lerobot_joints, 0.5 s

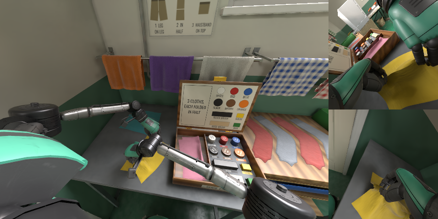R joints 55 -9 -88 79 53 -53 -4, 271 290 65, 1 2 -100, -2 100 2, 0, tips 15 44 122, 20 59 125, 4 59 126, -13 54 122, -28 55 109. L joints 61 67 -81 88 120 -60 -86, 427 282 63, 0 -3 -100, -1 100 -3, 0, tips 17 -47 121, 21 -59 126, 4 -54 124, -13 -52 122, -27 -54 109. Torso joints 324. Base. Head 26 35. Camera 102 39 594, 70 35 -62, 44 -90 -2
{"right_j1.pos": 54.7, "right_j2.pos": -9.3, "right_j3.pos": -87.9, "right_j4.pos": 79.3, "right_j5.pos": 53.1, "right_j6.pos": -52.8, "right_j7.pos": -4.1, "right_grip.pos": 0, "right_thumb_x.pos": 15.3, "right_thumb_y.pos": 44.4, "right_thumb_z.pos": 121.6, "right_index_x.pos": 20.1, "right_index_y.pos": 59.1, "right_index_z.pos": 125.4, "right_middle_x.pos": 3.9, "right_middle_y.pos": 59.4, "right_middle_z.pos": 125.5, "right_ring_x.pos": -13.0, "right_ring_y.pos": 54.1, "right_ring_z.pos": 122.1, "right_little_x.pos": -27.6, "right_little_y.pos": 55.1, "right_little_z.pos": 109.4, "left_j1.pos": 60.9, "left_j2.pos": 66.9, "left_j3.pos": -80.6, "left_j4.pos": 87.7, "left_j5.pos": 119.5, "left_j6.pos": -60.1, "left_j7.pos": -85.6, "left_grip.pos": 0, "left_thumb_x.pos": 16.8, "left_thumb_y.pos": -46.7, "left_thumb_z.pos": 121.4, "left_index_x.pos": 21.1, "left_index_y.pos": -58.8, "left_index_z.pos": 125.8, "left_middle_x.pos": 3.7, "left_middle_y.pos": -53.9, "left_middle_z.pos": 123.8, "left_ring_x.pos": -12.5, "left_ring_y.pos": -51.8, "left_ring_z.pos": 121.7, "left_little_x.pos": -27.3, "left_little_y.pos": -53.5, "left_little_z.pos": 109.5, "t1.pos": 324.4, "forward.pos": 0.0, "left.pos": 0.0, "turn_left.pos": 0.0, "pan.pos": 25.8, "tilt.pos": 35.5}

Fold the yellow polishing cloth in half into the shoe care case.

{"right_j1.pos": 61.8, "right_j2.pos": -5.3, "right_j3.pos": -87.2, "right_j4.pos": 86.0, "right_j5.pos": 63.0, "right_j6.pos": -55.8, "right_j7.pos": -8.2, "right_grip.pos": 0, "right_thumb_x.pos": 17.3, "right_thumb_y.pos": 61.3, "right_thumb_z.pos": 113.7, "right_index_x.pos": 20.2, "right_index_y.pos": 44.1, "right_index_z.pos": 120.4, "right_middle_x.pos": 4.9, "right_middle_y.pos": 50.3, "right_middle_z.pos": 122.5, "right_ring_x.pos": -13.0, "right_ring_y.pos": 52.3, "right_ring_z.pos": 122.0, "right_little_x.pos": -27.6, "right_little_y.pos": 54.1, "right_little_z.pos": 109.4, "left_j1.pos": 63.8, "left_j2.pos": 71.7, "left_j3.pos": -78.7, "left_j4.pos": 94.2, "left_j5.pos": 118.5, "left_j6.pos": -59.6, "left_j7.pos": -76.3, "left_grip.pos": 0, "left_thumb_x.pos": 17.8, "left_thumb_y.pos": -61.4, "left_thumb_z.pos": 113.9, "left_index_x.pos": 20.1, "left_index_y.pos": -42.6, "left_index_z.pos": 119.8, "left_middle_x.pos": 4.0, "left_middle_y.pos": -50.3, "left_middle_z.pos": 121.9, "left_ring_x.pos": -12.5, "left_ring_y.pos": -50.8, "left_ring_z.pos": 121.7, "left_little_x.pos": -27.2, "left_little_y.pos": -53.2, "left_little_z.pos": 109.5, "t1.pos": 324.4, "forward.pos": 0.0, "left.pos": 0.0, "turn_left.pos": 0.0, "pan.pos": 25.8, "tilt.pos": 35.4}
